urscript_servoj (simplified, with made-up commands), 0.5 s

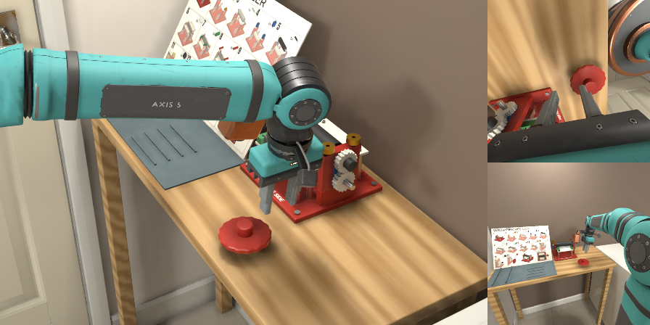R joints 21 -4 104 9 83 -106, 580 -165 97, 1 17 -99, -99 12 1, 39. Base. Camera -31 -902 837, 49 66 -57, 81 -59 0
servoj([0.3734, -0.0689, 1.8184, 0.1637, 1.4402, -1.8536])
rq_move(165)
set_base([0.000, 0.000, 0.0000])

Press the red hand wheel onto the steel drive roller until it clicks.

servoj([0.1019, -0.1746, 1.9526, -0.3645, 1.3787, -1.4891])
rq_move(153)
set_base([0.000, 0.000, 0.0001])
